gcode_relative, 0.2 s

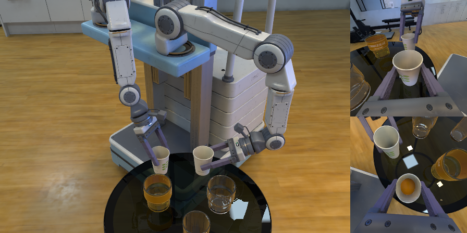R 474 295 554, -10 42 -90, 97 24 0, 60. L 375 399 533, 66 -65 -38, -70 -71 0, 60. Camera 1001 881 1318, -57 -56 -60, -69 72 -2

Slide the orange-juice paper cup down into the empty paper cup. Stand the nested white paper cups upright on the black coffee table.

T1 G91 G1 X0.0 Y0.0 Z0.0 A0.0 B0.0 C0.0 S59.0
T2 G91 G1 X0.0 Y0.0 Z0.0 A0.0 B0.0 C0.0 S59.0
